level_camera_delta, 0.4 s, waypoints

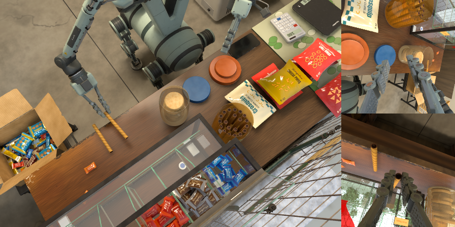R -274 986 353, 43 70 -56, 75 7 66, 14. L 191 806 534, -27 76 -59, -32 -65 -69, 40. Camera 1050, -1 94 33, 100 1 0

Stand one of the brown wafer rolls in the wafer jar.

R503480506493486505499 L500500500499501501500
